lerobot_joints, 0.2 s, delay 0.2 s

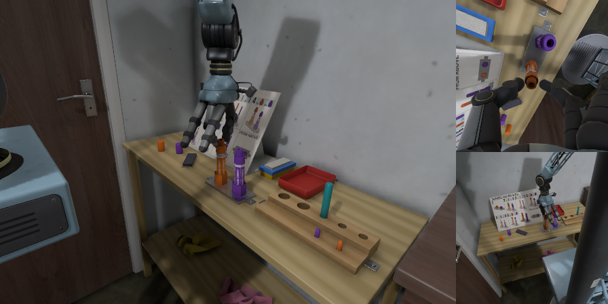R joints 28 28 43 122 -30 40 -161, 588 70 957, 0 0 -100, -96 -28 0, 29, tips 0 -27 176, 30 125 157, 0 25 178, -30 124 158. Torso joints 497. Camera 134 -455 1179, 63 69 -36, 74 -67 1
{"j1.pos": 27.9, "j2.pos": 28.2, "j3.pos": 42.6, "j4.pos": 122.3, "j5.pos": -30.0, "j6.pos": 40.1, "j7.pos": -161.1, "grip.pos": 19, "thumb_x.pos": 0.0, "thumb_y.pos": -27.5, "thumb_z.pos": 175.8, "index_x.pos": 30.3, "index_y.pos": 124.6, "index_z.pos": 156.9, "middle_x.pos": 0.0, "middle_y.pos": 25.0, "middle_z.pos": 177.6, "ring_x.pos": -30.3, "ring_y.pos": 123.6, "ring_z.pos": 158.1, "t1.pos": 497.3}

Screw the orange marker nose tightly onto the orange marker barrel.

{"j1.pos": 26.1, "j2.pos": 27.5, "j3.pos": 40.3, "j4.pos": 122.3, "j5.pos": -28.2, "j6.pos": 39.4, "j7.pos": -153.4, "grip.pos": 11, "thumb_x.pos": 0.0, "thumb_y.pos": -19.4, "thumb_z.pos": 175.8, "index_x.pos": 30.3, "index_y.pos": 124.5, "index_z.pos": 157.7, "middle_x.pos": 0.0, "middle_y.pos": 18.1, "middle_z.pos": 177.7, "ring_x.pos": -30.3, "ring_y.pos": 124.5, "ring_z.pos": 156.4, "t1.pos": 497.3}
